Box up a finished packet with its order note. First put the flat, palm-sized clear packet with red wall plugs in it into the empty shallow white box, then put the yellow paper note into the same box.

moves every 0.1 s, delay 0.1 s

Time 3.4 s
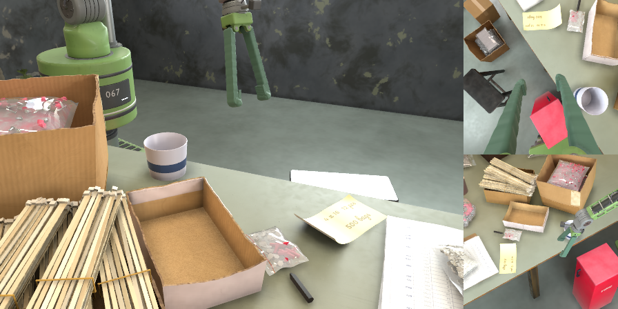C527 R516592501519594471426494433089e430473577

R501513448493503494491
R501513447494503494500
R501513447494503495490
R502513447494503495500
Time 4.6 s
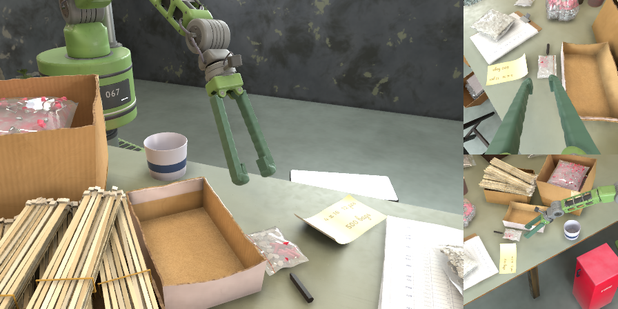C527 R517609431533579448417498444049e431515545

R502506473496502496500
R502502486
R501501495
hold
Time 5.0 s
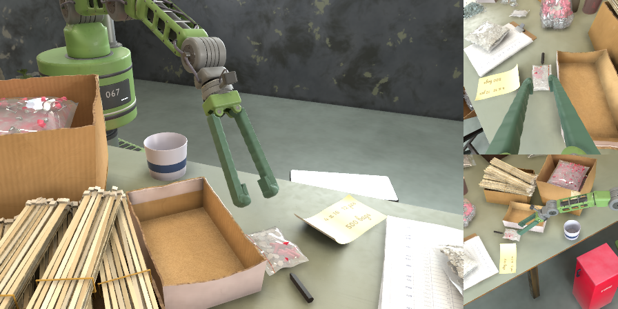C527 R517612418536575444416500446046e431531540

hold
hold
hold
R504508496497500498500
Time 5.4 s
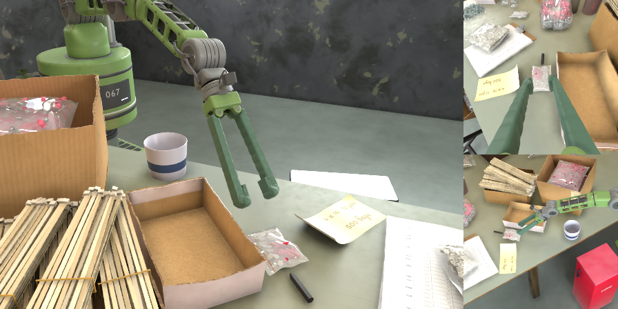C527 R517613418536574443415500447046e431531540

R507516491494500496500
R509523488492500495500
R510524486491500494500
R510524487491500494500
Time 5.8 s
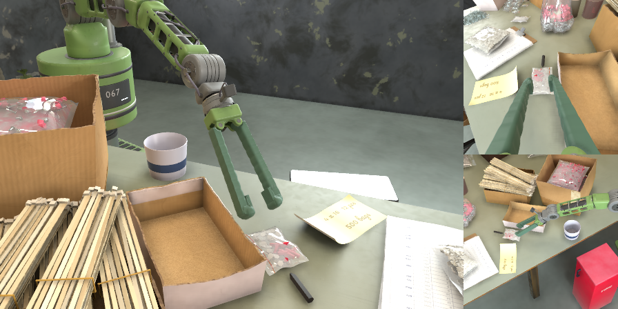C527 R520619415539568438415500447046e431536540

R509523488492499495500
R506519492493499496500
R503517494495500497500
R502515496497500497500
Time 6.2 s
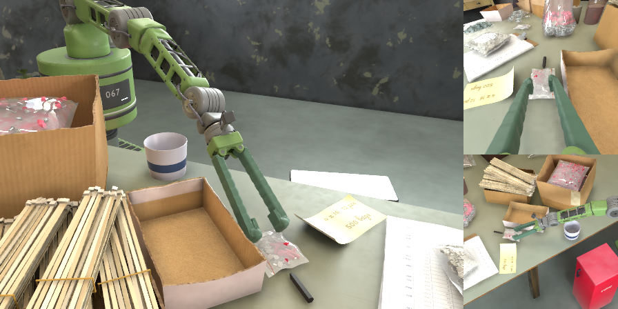C527 R523628410544557431416500446046e431550540

R501514497498500498500
R500510499
hold
R499508500
